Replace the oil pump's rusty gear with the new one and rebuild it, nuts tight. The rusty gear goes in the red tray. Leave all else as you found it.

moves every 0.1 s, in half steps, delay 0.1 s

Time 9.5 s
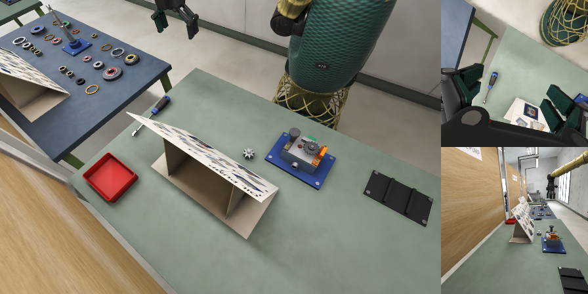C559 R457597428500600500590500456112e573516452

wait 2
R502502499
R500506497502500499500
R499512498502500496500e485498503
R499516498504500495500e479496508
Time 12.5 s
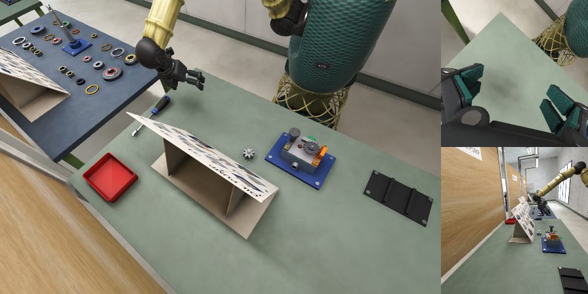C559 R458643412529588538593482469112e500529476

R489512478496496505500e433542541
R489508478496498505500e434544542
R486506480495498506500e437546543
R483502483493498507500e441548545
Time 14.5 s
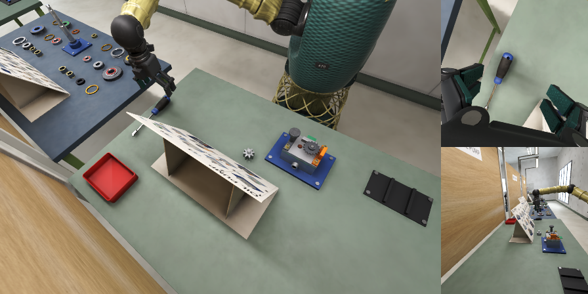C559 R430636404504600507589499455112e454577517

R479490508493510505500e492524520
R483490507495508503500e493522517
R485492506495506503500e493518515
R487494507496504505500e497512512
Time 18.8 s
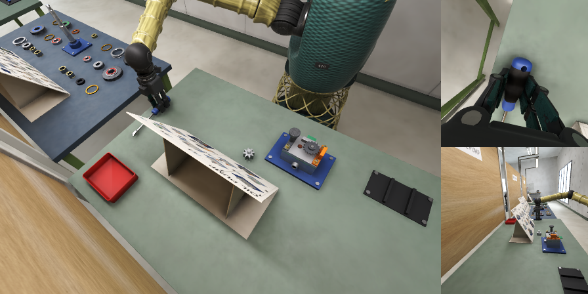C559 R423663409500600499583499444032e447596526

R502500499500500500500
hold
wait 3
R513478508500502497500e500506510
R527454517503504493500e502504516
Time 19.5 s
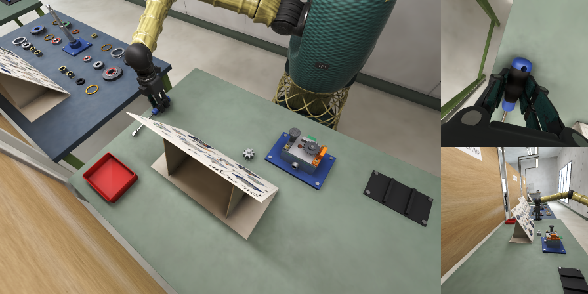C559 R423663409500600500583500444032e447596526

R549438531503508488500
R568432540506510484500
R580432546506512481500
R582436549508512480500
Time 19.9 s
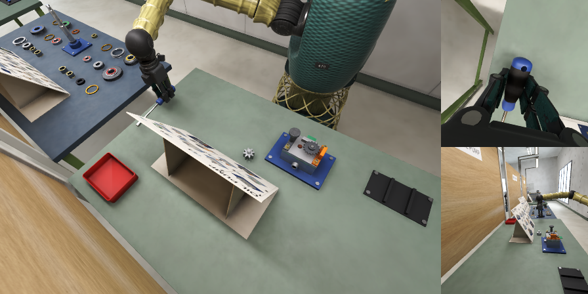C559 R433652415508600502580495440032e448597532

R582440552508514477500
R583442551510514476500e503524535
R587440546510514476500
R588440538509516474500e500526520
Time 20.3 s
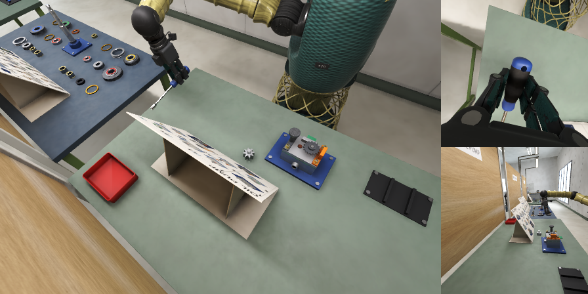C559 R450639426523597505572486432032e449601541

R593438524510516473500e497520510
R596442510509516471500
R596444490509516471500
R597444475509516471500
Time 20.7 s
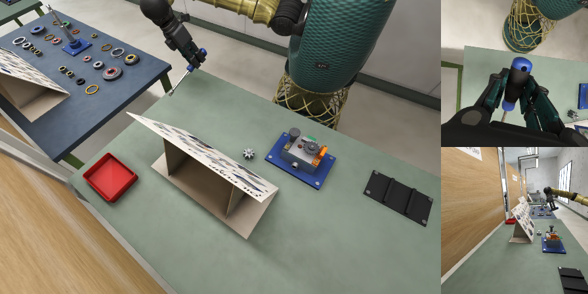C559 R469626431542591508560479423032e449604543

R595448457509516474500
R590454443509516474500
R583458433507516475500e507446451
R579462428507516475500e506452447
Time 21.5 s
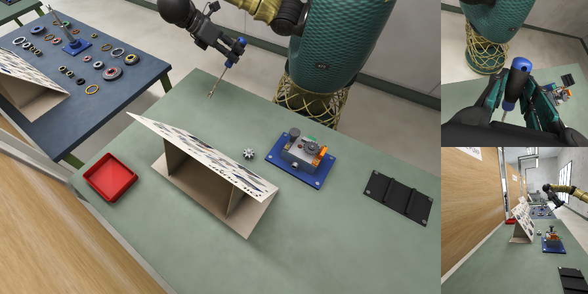C559 R506608408572569506533474409032e453581523

R574466422507518475500e510468439
R573468420507516475500
R573468420507516475500
R572470422507518475500
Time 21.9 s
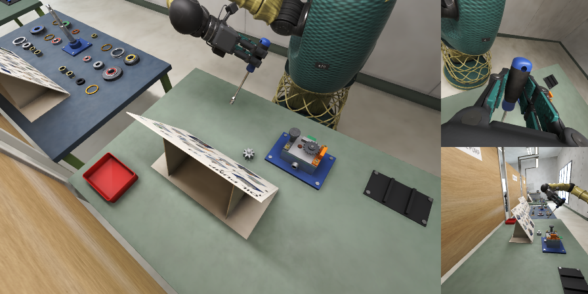C559 R522601391583556501517475405032e456573510

R570470423507518475500
R568472424507518475500
R567476422507518475500
R566476423505518477500
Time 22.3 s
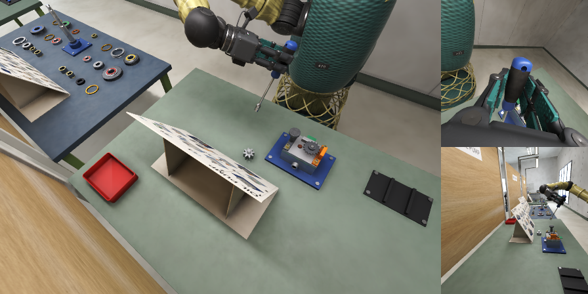C559 R538594375591541494502480402032e459567496

R564478425507518475500
R564478425507518475500
R562482426507516475500
R562484426507516475500
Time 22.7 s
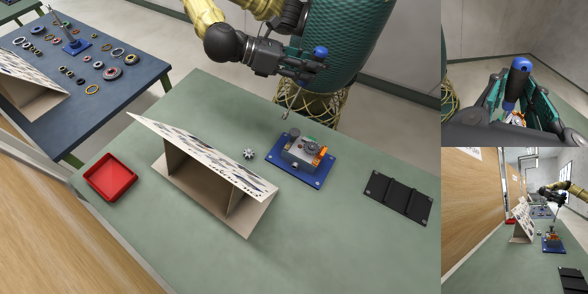C559 R552590359595525484488486402032e462566483

R561490427507518475500
R559494431508518477500
R548502443506514481500
R535510460504510485500
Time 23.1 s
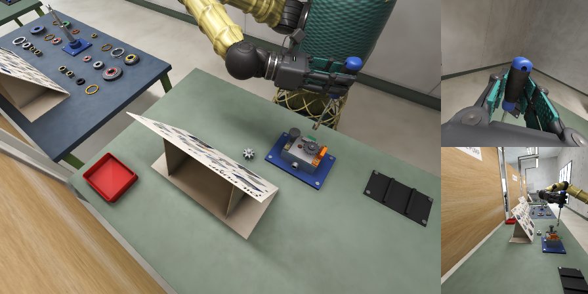C559 R565587343596510475475495403032e465568469

R518510477
R507504493500504497500
hold
hold
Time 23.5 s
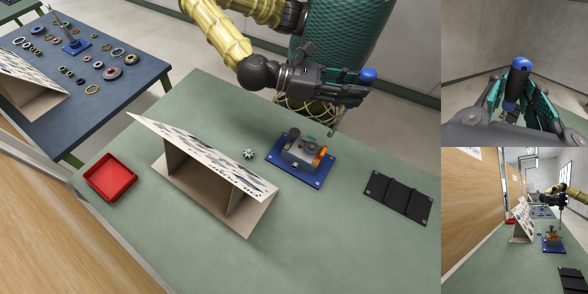C559 R570589338595504470470499405032e465571463

R499508488502500499500
R498518480
R498530484
R499536496e489528488
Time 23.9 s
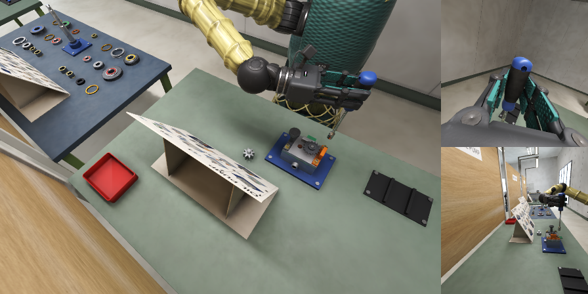C559 R570591336595504470470499405032e465572461

R500538500e487528492
R500536500
R503522500
hold
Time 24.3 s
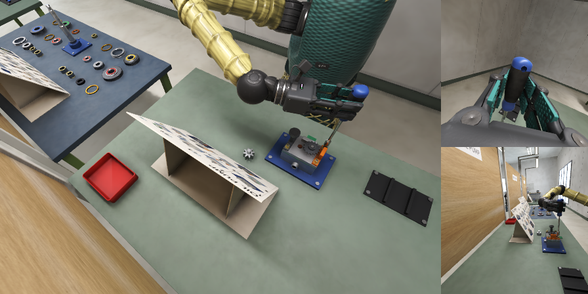C559 R569599335595504470470500405032e463577459

hold
hold
R500504497
R500506497
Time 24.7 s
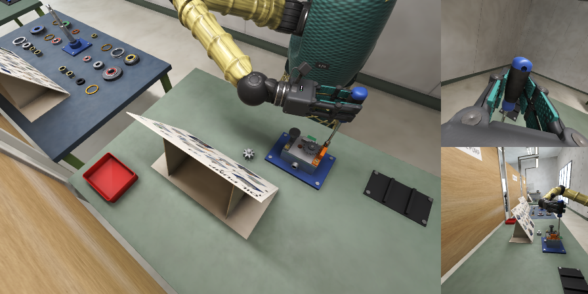C559 R569600335595504470470499405032e463578459

R500506500
R501506502
hold
R502504499502498499500
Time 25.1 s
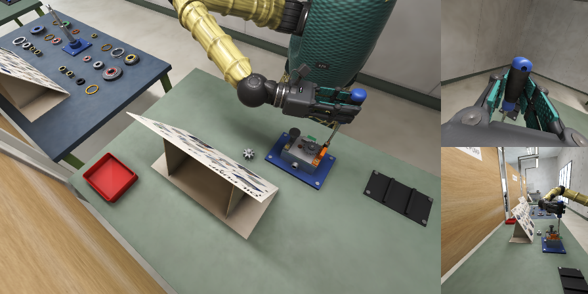C559 R569601335595504470470499405032e462578459

hold
hold
R502504503
R503502505
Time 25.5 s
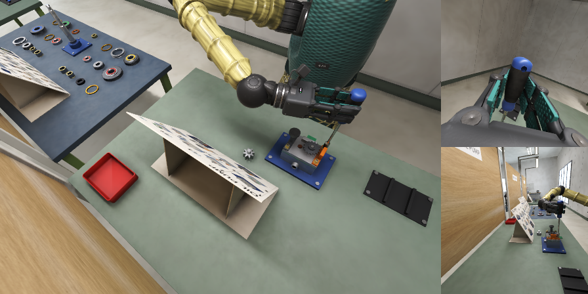C559 R569601335596503471471499404032e463578459

hold
R502504499
hold
hold
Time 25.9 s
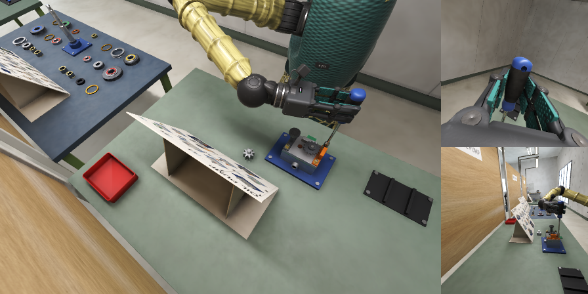C559 R569601335596504471471499404032e462579459

hold
R502506499
R500510497
R500508497
hold
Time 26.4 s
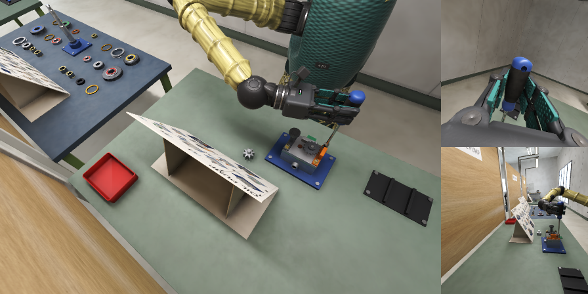C559 R569603335596504471471500404032e462579458

hold
R502500499500500500522
hold
hold
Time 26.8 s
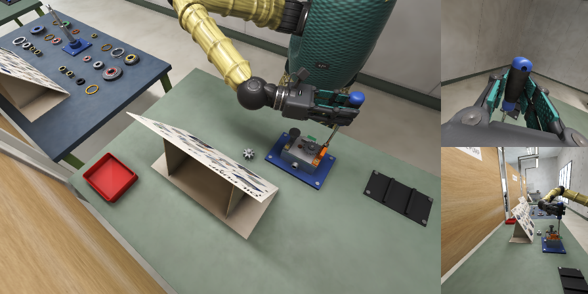C559 R569603335596504471471500404040e462579458

hold
R501500502500500507500
R503500500504498522500
R504496499508498531500
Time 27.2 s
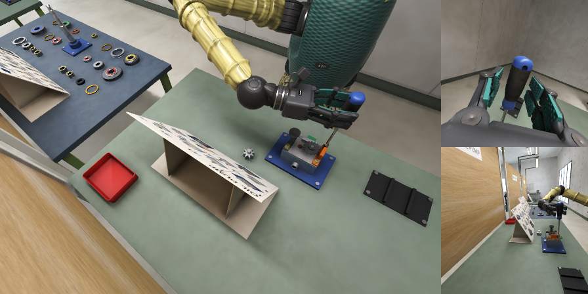C559 R569603335595508471471499404054e463578458

R506496498508498536500
R503498498508496539500
R503498498508496539500
R504498499510498537500
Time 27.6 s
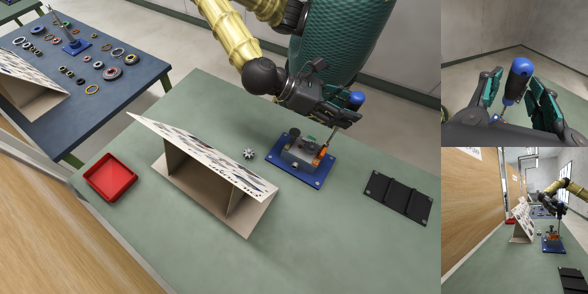C559 R570603335591534475474497403054e475559459

R506498501510498537500
R504498499508496539500
R503498498508496539500
R503498498510496537500
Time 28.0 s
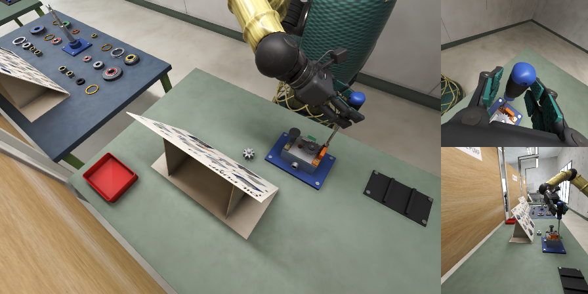C559 R570602335578559479477496403054e491542459

R503498500510496537500e589444490
R504498499508498539500
R503498498508498539500
R503496498508496539500
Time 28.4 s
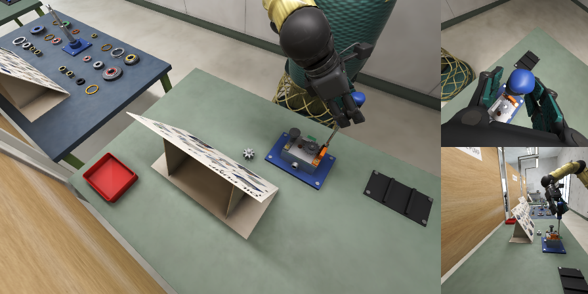C559 R571601334559579485480496402054e510529458

R504498499510496537500
R503498500510496537500e590470485
R504498499508496539500
R502498499508496539500
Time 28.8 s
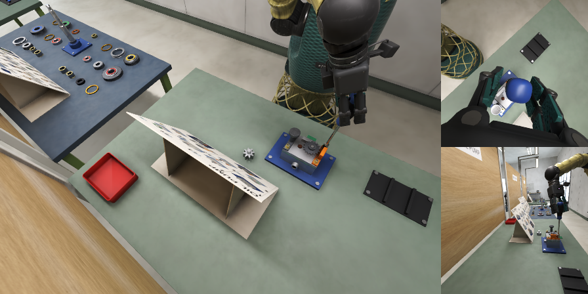C559 R571601334536593492484497401054e530521456

R504498499510496537500
R503496498510496537500
R502496499508496536500
R503498500505498528500
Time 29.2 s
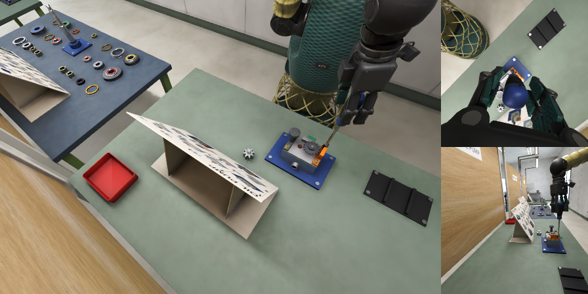C559 R571600334509600498487499401054e550517453

hold
hold
hold
hold
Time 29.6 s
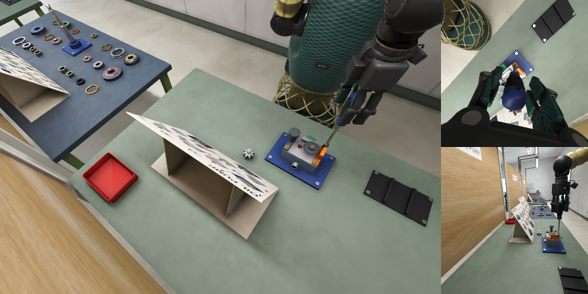C559 R571599334500600500487500401054e559516452

hold
R502502499
hold
hold
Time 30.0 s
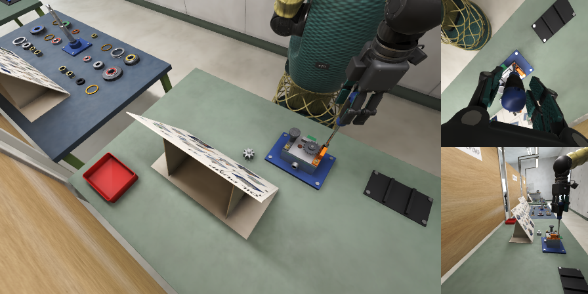C559 R571600334500600500487500401054e559516451

R501500502
hold
hold
R501496502
R500494503500506500500e500500503
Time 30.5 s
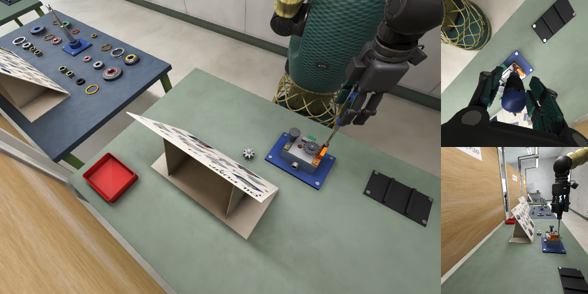C559 R571600334500600500487500401054e559516451

R500496503500542500500e530496503
R500498500500582500500
R503498500500602500500e587496501
R503500500500598500500
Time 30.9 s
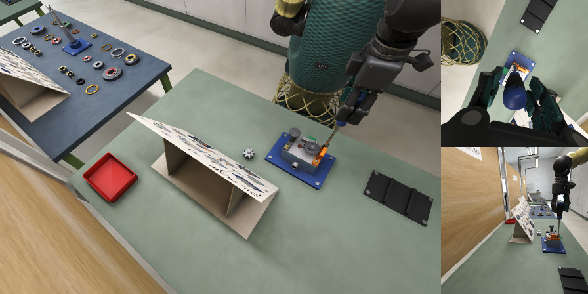C559 R571599335500600500449500414054e566516452

R497500500500560500500
hold
hold
R500500500500500500500
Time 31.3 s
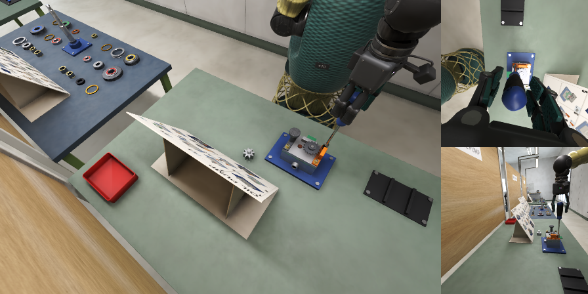C559 R571599334501600500421500438054e578516452

R501500502500500500460
R500500500500500500460
R500500500500500500460
R500500500500500500467
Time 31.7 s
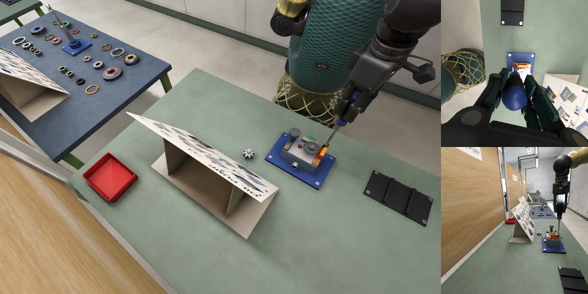C559 R571599334501600500421500439030e578516452

hold
hold
R500500500500474500500
R500500500500430500500e437498501
R500500500500398500500
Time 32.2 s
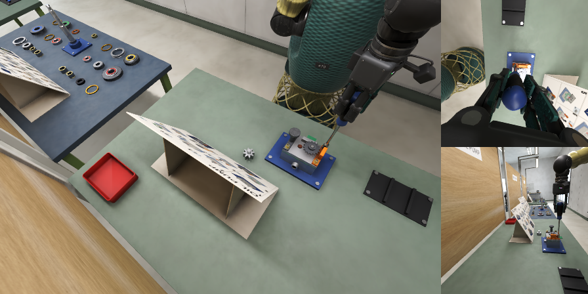C559 R571599334500600500426500433030e577516452

R500500500500390500500e397504497
R500500500500390497500
R500500500500390497500
R501498502500388497500
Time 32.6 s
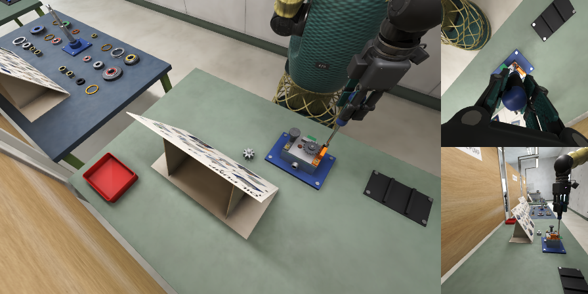C559 R571599334499600500495499400030e557517452

R503498500502388499500e406528486
R503498500502390499500
R498500501502390496500
R498500501502390496500e416540479
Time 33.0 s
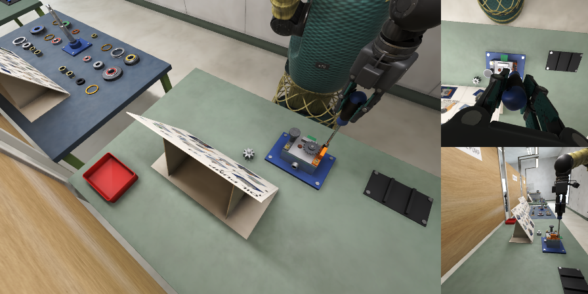C559 R572599334499600499571500430030e538522449

R501500502502390499500
R500500500502390499500e430546474
R500498500502390499500
R500498500502390499500e439548473
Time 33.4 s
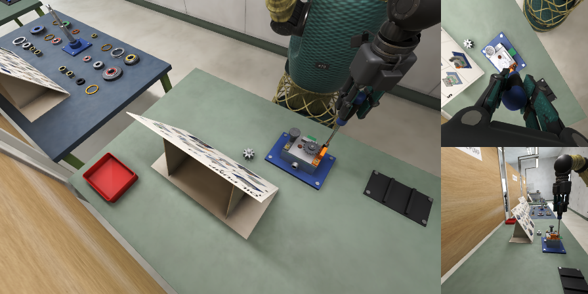C559 R571599335499600499600501506030e522530444

R501500502502388499500
R501500502502388499500
R500500500502390499500e454548474
R500500500502390499500
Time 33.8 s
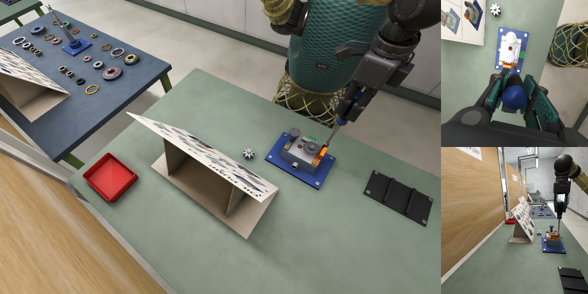C559 R571599335499600499562501578030e511540439

R500500500502390499500e460552472
R501500502502388499500
R501500502502388499500e469548473
R501500502502390499500
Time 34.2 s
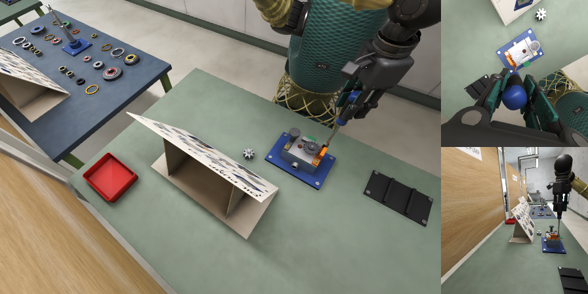C559 R571599334499600499484501599030e503550433

R501500502503390500500e476548473
R501500502503388500500
R500500500503388500500e483546473
R500500500503392500500
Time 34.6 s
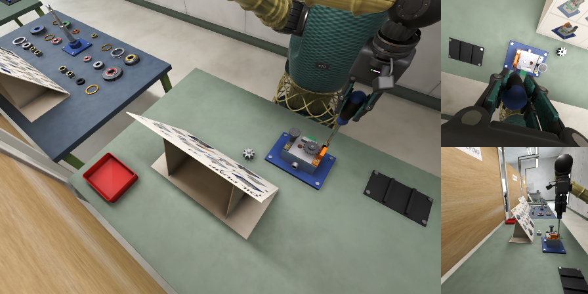C559 R571599334500600499415501553030e497560428

R500500500501394502500e488540477
R500500500501394502500
R500500500501394502500e491538477
R500500500501412502500
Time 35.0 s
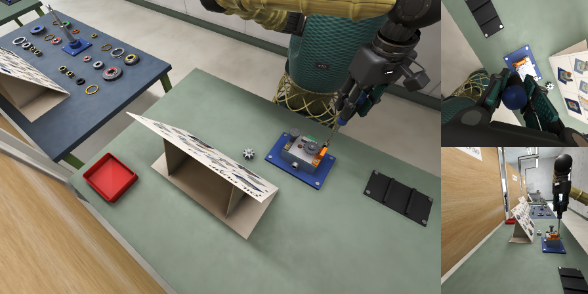C559 R571599334501600499403501475030e494568423

R500502500500452503500
R500500500498486501500
hold
R500500500
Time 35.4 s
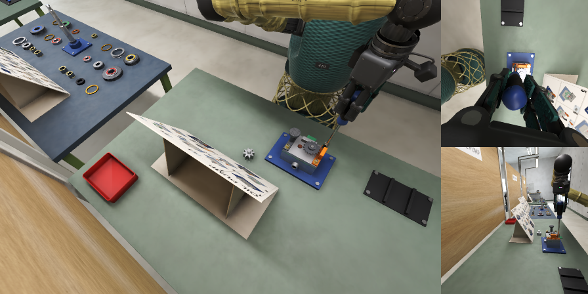C559 R571599335501600500421500439030e493573421

R500500500500500503511
hold
hold
R503500500
